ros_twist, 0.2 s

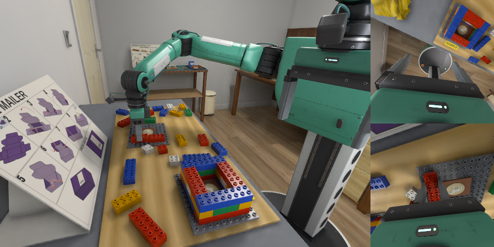R 623 -360 42, 1 -1 -100, -32 -95 0, 30. L 455 133 259, 0 0 -100, 0 -100 0, 110. Base. Camera 799 264 389, -47 -77 -42, -86 51 3

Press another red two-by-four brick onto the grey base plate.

right_twist: {linear: {x: -0.001, y: 0.005, z: -0.001}, angular: {x: 0.00, y: 0.00, z: 0.00}}
right_gripper: {position: 0.020}
left_twist: {linear: {x: -0.002, y: 0.000, z: 0.001}, angular: {x: 0.00, y: 0.00, z: 0.00}}
left_gripper: {position: 0.110}
cmd_vel: {linear: {x: 0.000, y: 0.000}, angular: {z: 0.00}}
